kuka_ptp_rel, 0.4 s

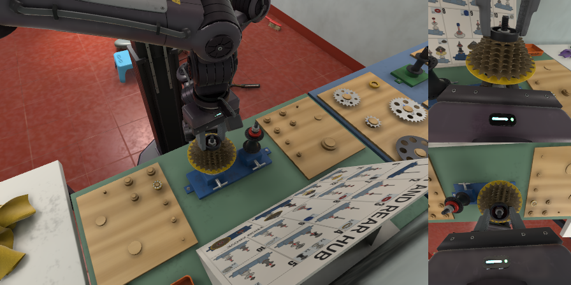R joints 80 20 -102 95 -75 -11 161, 425 -41 184, 0 0 -100, 5 -100 0, 43. L joints 6 13 -83 74 61 -6 29, 423 -40 99, 94 -25 -21, -26 -97 0, 24. Torso joints 899. Base. Camera 746 -216 653, -53 30 -80, 49 87 0

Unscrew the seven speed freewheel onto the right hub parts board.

R: PTP_REL {A1 3.44, A2 -0.78, A3 -4.54, A4 0.67, A5 3.64, A6 2.72, A7 -33.45}
R: GRIP(33.1)
L: PTP_REL {A1 -0.01, A2 -0.09, A3 0.02, A4 -0.26, A5 -0.02, A6 0.10, A7 0.14}
L: GRIP(0.2)
SET_torso({t1 0.9})
